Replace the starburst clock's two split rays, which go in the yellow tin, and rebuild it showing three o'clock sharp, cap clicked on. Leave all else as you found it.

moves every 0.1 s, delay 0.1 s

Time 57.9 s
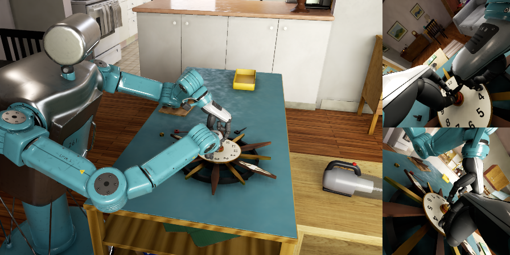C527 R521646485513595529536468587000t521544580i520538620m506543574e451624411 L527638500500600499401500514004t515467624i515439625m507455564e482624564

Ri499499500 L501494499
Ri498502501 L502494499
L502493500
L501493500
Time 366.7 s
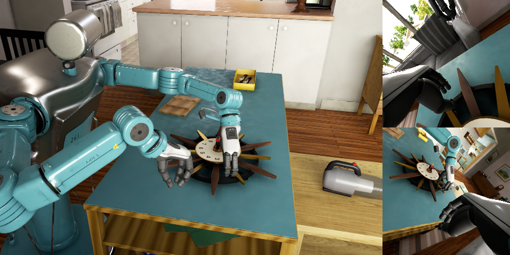C527 R491622417500600500585500553006t515536624i524558625m506557625e412601373 L531645464500600500489500599026t515474624i521433625m504433625e484600542

L500506500
L500506500
L500506500
L500506500
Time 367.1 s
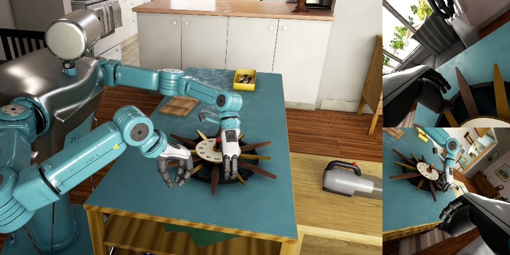C527 R491622417500600500585500553006t515536624i524558625m506557625e412601373 L531648464500600500489500599026t515474624i521433625m504433625e484602542

L500506500
L499506499
L500506500
L500506500
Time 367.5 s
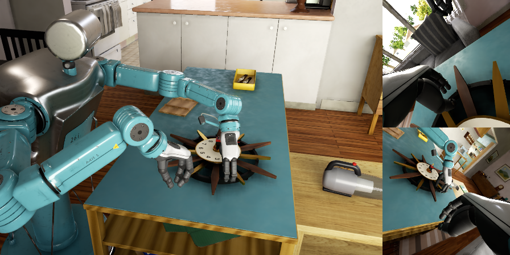C527 R491622417500600500585500553006t515536624i524558625m506557625e412601373 L531650464500600500489500599026t515474624i521433625m504433625e484603542

L500506500
L500506500
L500506500
L500506500e501500500
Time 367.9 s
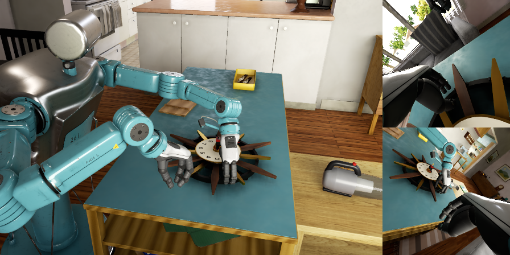C527 R491622417500600500585500553006t515536624i524558625m506557625e412601373 L531653464500600500489500599026t515474624i521433625m504433625e484605542

L500506500
L500504500
L500504500
L500503500
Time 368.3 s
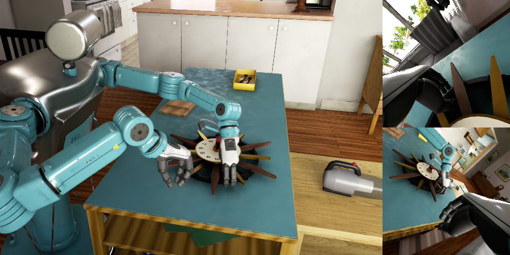C527 R491622417500600500585500553006t515536624i524558625m506557625e412601373 L531655464500600500489500599026t515474624i521433625m504433625e484605542

hold
hold
hold
L500500500500500501500t500496500i500504500m500504500
L500500500500499501500
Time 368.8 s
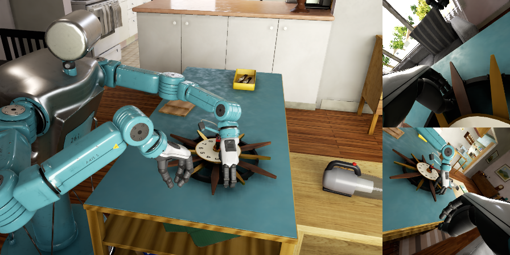C527 R491622417500600500585500553006t515536624i524558625m506557625e412601373 L531656464500600500489500599026t515474624i521433625m504433625e484606542

Lt500496500i500504500m500504500
Lt500496500i500504500m500505500
Li500504500
Lt500497500i500504500m500505500
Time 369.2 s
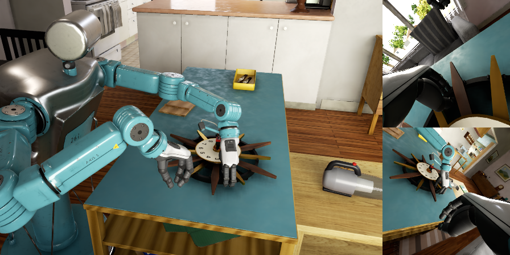C527 R491622417500600500585500553006t515536624i524558625m506557625e412601373 L531656464499600500488500599015t515469624i521438625m504438625e484606541

Lt500496500i500505500m500505500
Li500505500m500505500
Lt500496500i500505500m500505500
Lt500496500i500505500m500502500
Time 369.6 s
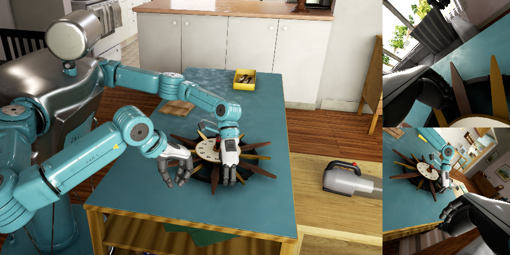C527 R491622417500600500585500553006t515536624i524558625m506557625e412601373 L531656464499600500488500599006t515465624i521443625m504444625e484606541

Lt500499500i500501500m500501500
Lt501488496i499508497m500504498
L500500500500500499500t502477490i499515492m500508495
L500499500499501499500t504470485i499521489m501511493
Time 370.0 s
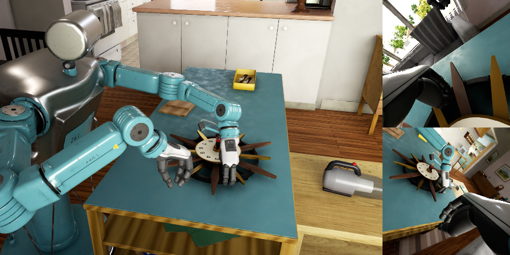C527 R491622417500600500585500553006t515536624i524558625m506557625e412601373 L531656464500600500488500599003t515463624i521445626m504445626e484605541

L501497501i499520490m501511494
L501494501498500500500t504471486m501511495
L501491501497499499500i500521490
L500489501497499499500
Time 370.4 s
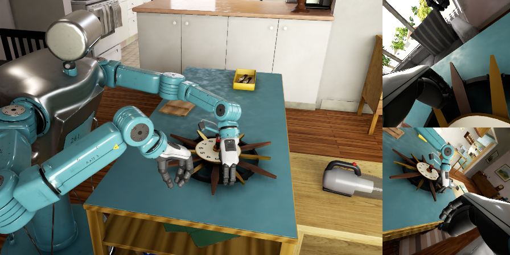C527 R491623417500600500585500553006t515536624i524558625m506557625e412601373 L531656464500600498489502599001t515462624i520445625m504445625e484606543

L500487501497500499500
L500487501496500500500
L500485501496500500500
L499486501497500499500
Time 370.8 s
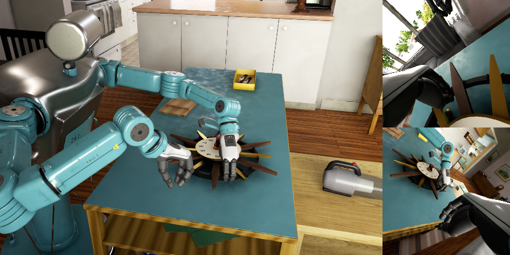C527 R491622417500600500585500553006t515536624i524558625m506557625e412601373 L531652465501600493488507599001t515462624i520445625m504446625e485606546

L499489501498500499500
L499491501498500500500
hold
hold
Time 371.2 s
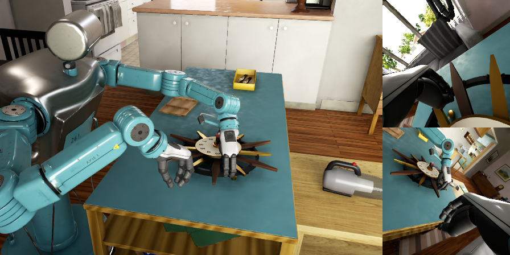C527 R491622417500600500585500553006t515536624i524558625m506557625e412601373 L531649465501599490489510599001t515462624i520446625m504446625e485605549

L500496500
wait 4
L499495500
hold
hold
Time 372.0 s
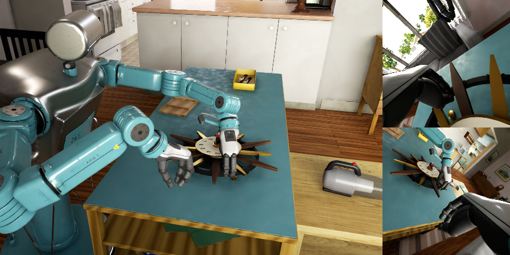C527 R491623417500600500585500553006t515536624i524558625m506557625e412601373 L531649465501599490489510599001t515462624i520446625m504446625e485605549

hold
L499496502
L498495504
L498496507
L498497511
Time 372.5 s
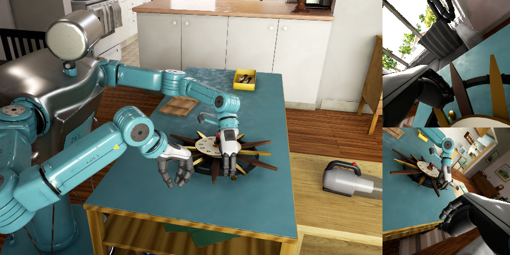C527 R491623417500600500585500553006t515536624i524558625m506557625e412601373 L530648465501599490489510599001t515462624i520445625m504445625e485605550

L498497515
L498497517
L498497519e501498521
L498498521500500500500e501498523
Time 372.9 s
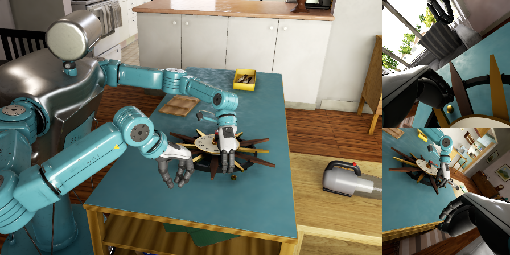C527 R491623417500600500585500553006t515536624i524558625m506557625e412601373 L530648470501599489489511599001t515462624i520445625m504445625e486605556

L498498523e499499524
L497497523e498498524
L496496523
L497497524
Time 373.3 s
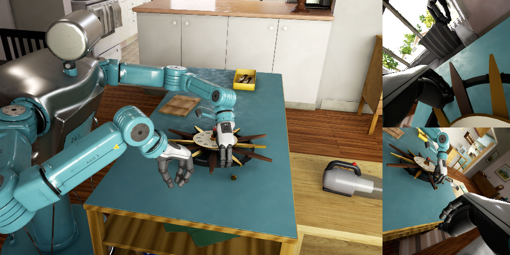C527 R491622417500600500585500553006t515536624i524558625m506557625e412601373 L529648478502599489489511599001t515462624i520445625m504445625e486605565

L497498524
L497498524
L497498523
L497499522
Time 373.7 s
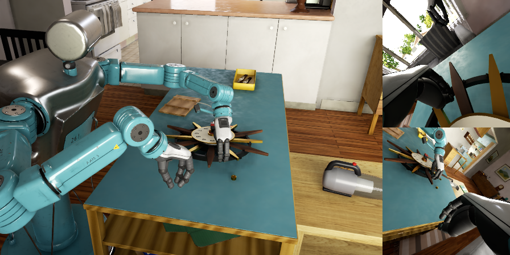C527 R491623417500600500585500553006t515536624i524558625m506557625e412601373 L528648486502599489489511599001t515462624i520445625m504445625e485606574

L497501519502500500500
L498503516503500501500
L498505512504500501500
L499506510504500501500
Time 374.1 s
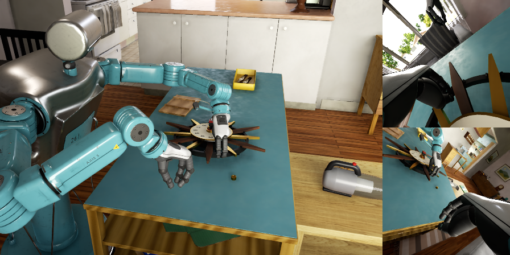C527 R491623417500600500585500553006t515536624i524558625m506557625e412601373 L527649494501600491489509599001t515462624i520445625m504445625e484606579

L499505507504500500500
L499505505504500500500m501512493e501497499
L499505503504500500500e501497498
L500504502e501498497
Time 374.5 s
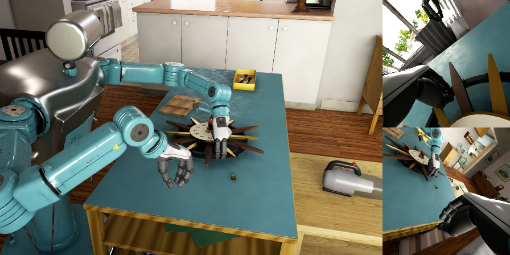C527 R491623417500600500585500553006t515536624i524558625m506557625e412601373 L527653496501600495489505599001t515461624i520445625m504445625e484606579

L500503502502500500500e500499498
L500501502502500500500e500499498
L500500502e501499499
L500500502e501499499
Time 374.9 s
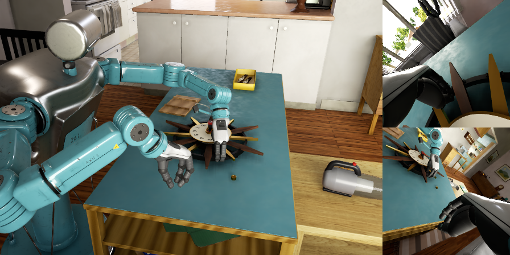C527 R491622417500600500585500553006t515536624i524558625m506557625e412601373 L527655496501600498489502599001t516462624i520445625m506446625e484606578

L500499502501499501500e500499500
Le500499500
L499497501501500500500
hold
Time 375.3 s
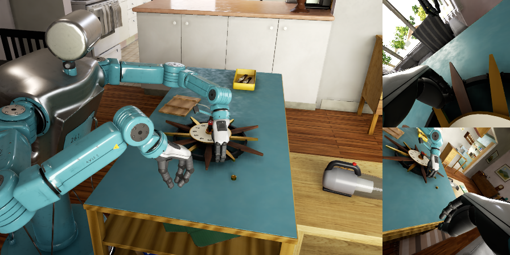C527 R491623417500600500585500553006t515536624i524558625m506557625e412601373 L527656496500600499488501599001t516462624i520445625m506446625e484607578

hold
Rt500499501i500502501 L500497501
Rt500489502i500514503m500493493
Rt500472503i498530503m499484476
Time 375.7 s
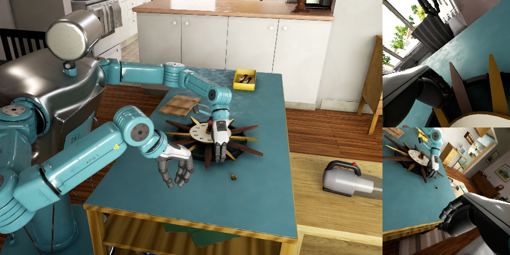C527 R491623417500600500585500553008t515535625i524559626m506557625e412601373 L527656496500600500488500599001t516462624i520445625m506446625e484606578

Rt500461500i495539500m500486460
Rt501465498i492534496m500494459
Rt500475495i493521495m501500475
hold
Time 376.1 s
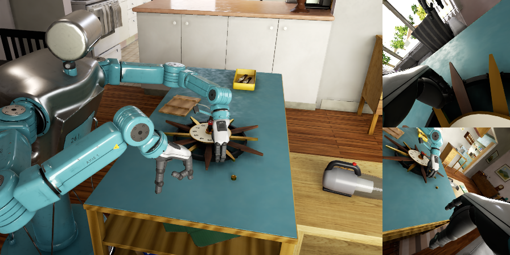C527 R491623417500600500585500553059t515497626i519600626m506542581e412601373 L527656496500600500488500599001t516462624i520445625m506446625e484606578

Ri498503499m501501496
hold
R502501503t500510501i499495501m500501498
R506504508t500516501i499489501
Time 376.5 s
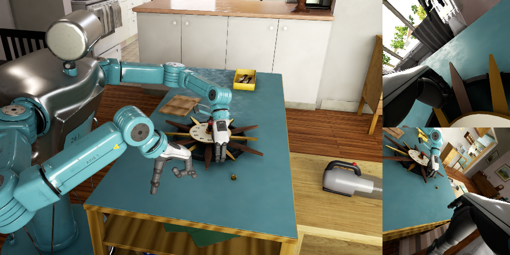C527 R491623417500600500585500553071t515488623i516606624m507543575e412601373 L527656496500600500488500599001t516462624i520445625m506446625e484606578

R513507515t500516498i500489501
R521509523t500513492i500488496
R528510531500501500500t500513484i500487488
R533510537t501510485i501486483e537501523
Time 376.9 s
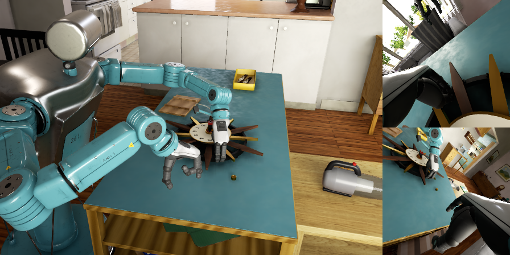C527 R499626425500600500585500553044t515508620i515590623m506544574e419602376 L527656496500600500488500599001t516462624i520445625m506446625e484606578

R536508541500502499500t501510489i501489486
R537507542500502499500t501511495i501490493
R537509542500502499500t501508499i501493499
R537509542500502499500t500503499i501496499m500500499
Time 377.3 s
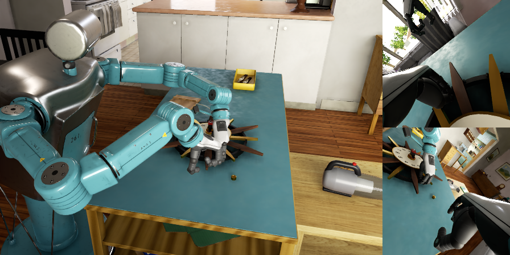C527 R514630442499600500586501551023t516521606i516574608m506544574e436603387 L527656496500600500488500599001t516462624i520445625m506446625e484606578

R537511542500503499500t500498500i500498500m501500500
R537515541500503499500t500499500i500496500m501500500
R534521538500502499500t500501500m500500501e525502542
R530527533500502499500t500504500m499500500e519505540
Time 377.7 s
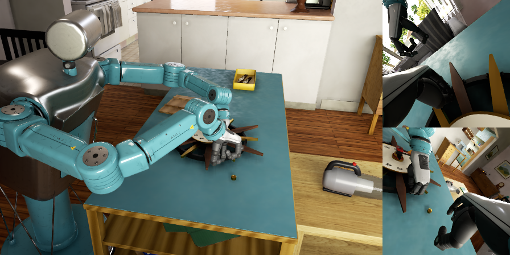C527 R530636459499600500588501548020t517522606i517570608m507544574e450604405 L527656496500600500488500599001t516462624i520445625m506446625e484606578

R524530525500502499500t500504499i500496498m499500499e513509533
R515532517t501508498i502492497m500500497
R508529509t500499500i500499500m501500500
R503521503t500499501i499503501m500500501
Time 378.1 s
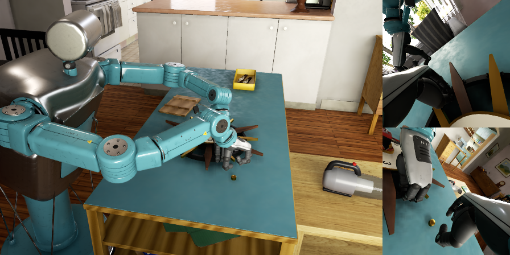C527 R539649469499600500589501546011t517528605i518564606m506543572e456607419 L527656496500600500488500599001t516462624i520445625m506446625e484607578

R501513501i499505502
R500506500
R500501500500501500500
hold
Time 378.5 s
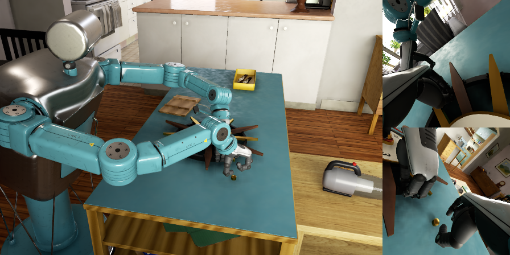C527 R540654469500600500589500546015t517525606i517568608m506543574e456610421 L527656496500600500488500599001t516462624i520445625m506446625e484607578

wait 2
R499499500
R499500501
R498503502
R497506504
R497508504
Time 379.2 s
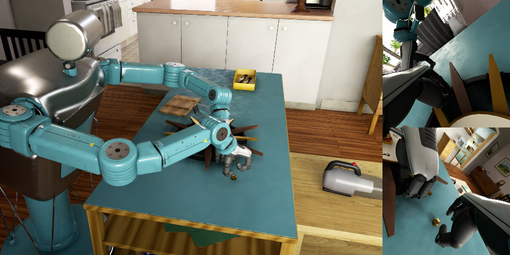C527 R539654469500600500589500546015t517525607i517568608m506543574e456611421 L527656496500600500488500599001t516462624i520445625m506446625e484607578

R498510503500499499500
R498511503
R499511502
R499508501
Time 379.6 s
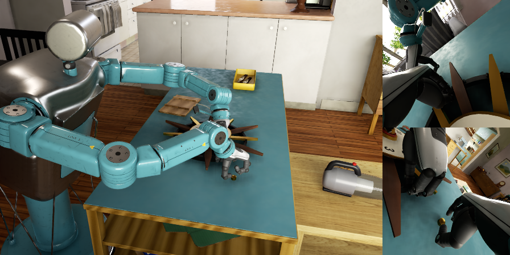C527 R539658471500600500589500546015t517525607i517568608m506543574e456613421 L527656496500600500488500599001t516462624i520445625m506446625e484607578

R499505500t501505500i501495500
R499503500
R500502500i501495500
Ri500495500
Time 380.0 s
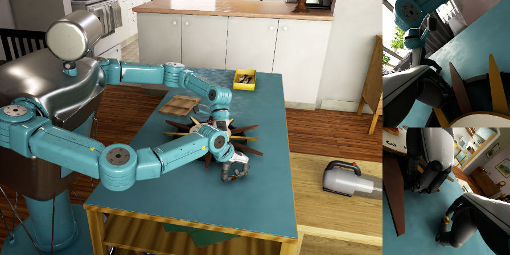C527 R538661471500600500589500546010t517528607i518565608m506543574e456615421 L527656496500600500488500599001t516462624i520445625m506446625e484607578

Rt500501500i500495500
Rt500502500i500495500
Ri500498500
Rt500500499i500499499
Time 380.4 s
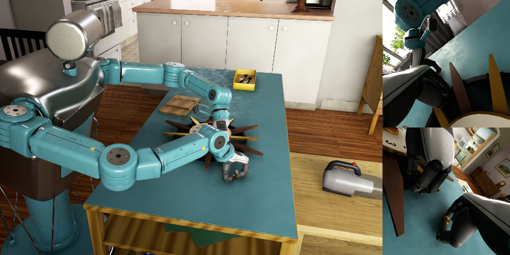C527 R539661471501600500589499546006t518531607i518560608m506543574e456615421 L527656496500600500488500599001t516462624i520445625m506446625e484607578

Rt500502498i500497498m500500497
Rt501504497i501495497
Ri501496498m500500497
R499499500t500504499i501494499m500500497
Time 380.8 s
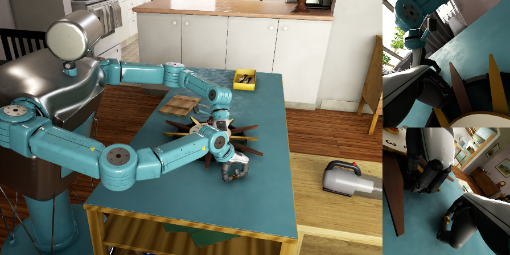C527 R539662471500600500589500546005t518532606i518560607m506543572e456615421 L527656496500600500488500599001t516462624i520445625m506446625e484607578

R499495500i501494498m500500497
R499490500m500500497
R500483499t500504498m500500497
R499479498
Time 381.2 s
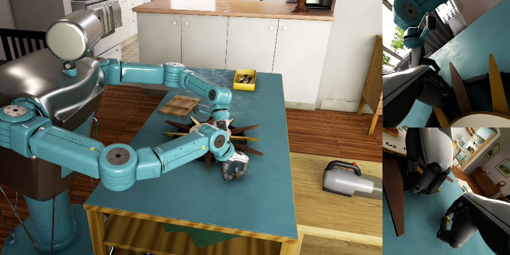C527 R538660471500600500589500546004t518532606i518559608m506544568e456614421 L527656496500600500488500599001t516462624i520445625m506446625e484607578

R495472495m500500497
R490466491e497482484
R483461483500499500500m500500497
R476462476500498501500
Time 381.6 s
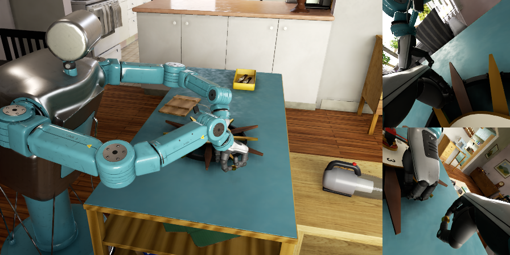C527 R536649469501600500589499546004t518533606i518559608m506544565e455609417 L527656496500600500488500599001t516462624i520445625m506446625e484606578

R471468470500498501500
R468474468500498500500m500501499
R465480465500498501500
R464484464500497501500
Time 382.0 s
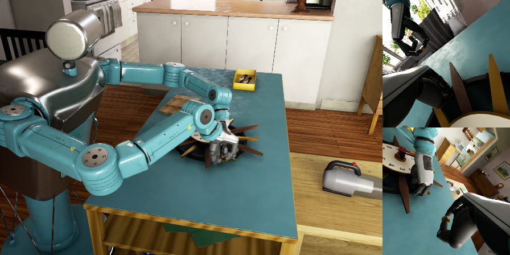C527 R525635457501600500587499549004t518533606i518559608m506544563e448604402 L527656496500600500488500599001t516462624i520445625m506446625e484606578

R465489464e470497464
R467494466500498501500e469498468
R472499471500498501500e472500474
R477502477500498501500
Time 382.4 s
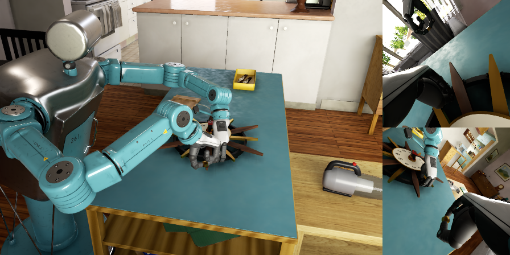C527 R510630443501600500586500551004t518533606i518559608m506544563e436603387 L527656496500600500488500599001t516462624i520445625m506446625e484607578

R484505484
R490506490
R495504496
hold
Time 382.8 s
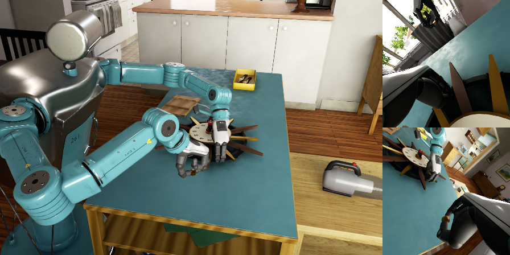C527 R503632435500600500585500553004t518533606i518559608m506545563e428604381 L527656496500600500488500599001t516462624i520445625m506446625e484607578

hold
hold
R499500500500499500500
hold
R498500504 L500496499
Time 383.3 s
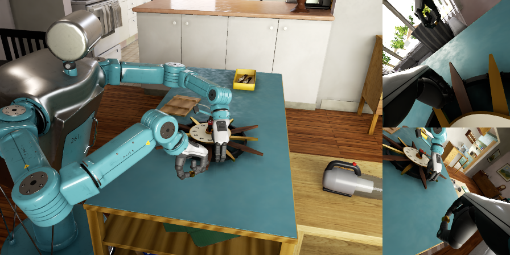C527 R503632435500600500585500553004t518533606i518559608m506545563e427604381 L527656496500600500488500599001t516462624i520445625m506446625e484607578

R496500509 L500496498
R494501512 L500495494499500500500
R493501512 L501494491
R493501512 L501494486i499519491
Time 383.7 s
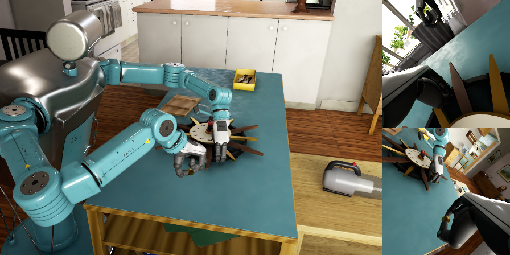C527 R501633438500600500584500554004t518533606i518559608m506545563e428605381 L527656496500600500488500599001t516463624i520446625m506447625e484607577

R493501512 L502494482
R493501511 L502494477i499515493m499508496
R493501511 L502494476i498512494
R494501512 L502494474e502496477
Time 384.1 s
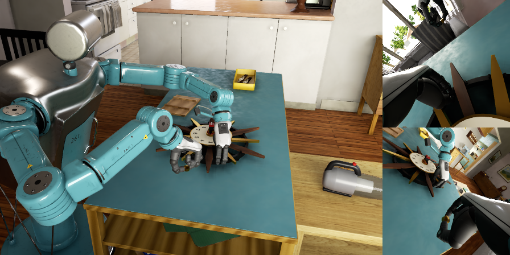C527 R499633443500600500584500553004t518533606i518559608m506545563e429605382 L528655490500600499488500599001t516465625i523448624m505449624e485607572

R494501512 L502495473t503467484m500506497e502496475
R493501512 L502495472i497511495m500505497e501497474
R493501512 L502496473e500498474
R494501512 L502495474e499498474
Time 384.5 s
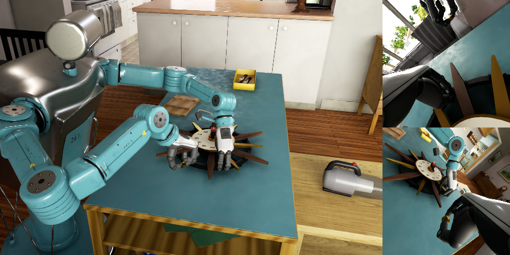C527 R496634449500600500585501553004t518533606i518559608m506545563e430605383 L529655481500600499488501599001t516465624i524448624m504448624e486606562

R494501512t499503498 L502495475i497513494e498498474
R493501512 L502496477e498498476
R493501512 L502496479e497497477
R494500512501499499500 L501496482i499515493m501505498e497497480
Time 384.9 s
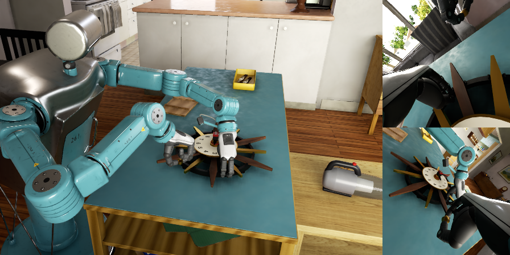C527 R494634454500600500585500553004t518533606i518560608m506545563e432605384 L530655471500600499488501599001t516464624i521447625m504448624e486606552

R494500510 L500495484e497497482
R496501506500500500500 L500497487e497498485
L500498490i495508496m500506497e497498488
L499498493501501500500i493506497e497499490
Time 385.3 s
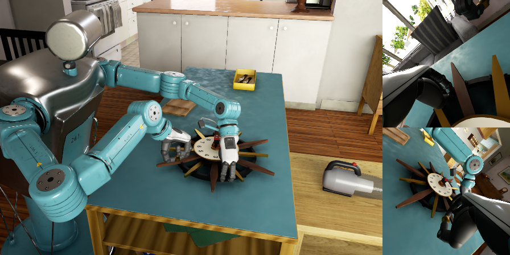C527 R492635458500600500584500554004t518533606i518560608m506545563e433606385 L531655466500600499488501599001t517465625i527449624m505448624e484606545

L499499495e499499492
L499500495i496513495m500505498e499499495
L499501496501500500500i498515493e499499495
L499502497e499500495
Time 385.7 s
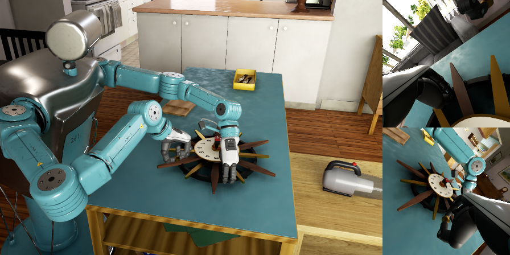C527 R492635458500600500584500554004t518533606i518560608m506545563e433606386 L531656465500600500489500599001t516464624i521447625m504448624e484605542

L499502498501500500500e499501496
L499502498e499501497
Rt499503499i501493496 Le499500497
hold
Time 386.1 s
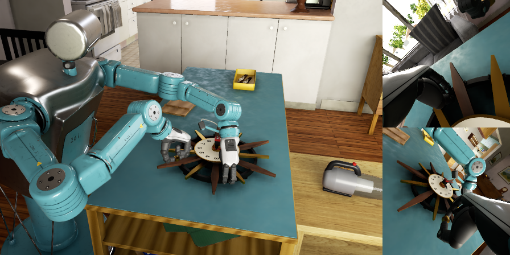C527 R491635458500600500584500554004t518533606i518560608m506545563e433606385 L531656464500600501488499599001t516464624i522448625m503448624e483605541

hold
hold
L500497500500500500500
hold
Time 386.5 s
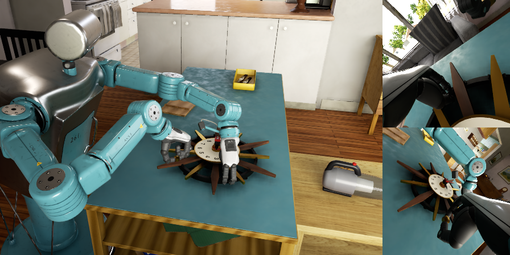C527 R492635458500600500584500554004t517533606i518559608m506545563e433606386 L531656464500600501488499599001t516464624i523448625m503448624e483605541

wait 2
L500496500
hold
L499497500
L499497500
